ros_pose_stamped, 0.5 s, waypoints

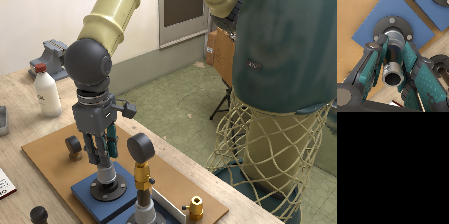R 842 38 148, 0 0 -100, 89 46 0, 24. Base. Camera 1080 528 620, -55 -62 -56, -74 67 0
pose: {position: {x: 0.8424, y: 0.0384, z: 0.1475}, orientation: {x: -0.522, y: -0.853, z: 0.000, w: 0.001}}
gripper: {position: 0.0236}
base: {forward: 0.0000, left: 0.0000, turn_left: 0.000}

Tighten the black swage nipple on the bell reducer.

pose: {position: {x: 0.8427, y: 0.0381, z: 0.1472}, orientation: {x: -0.522, y: -0.853, z: 0.000, w: 0.001}}
gripper: {position: 0.0388}
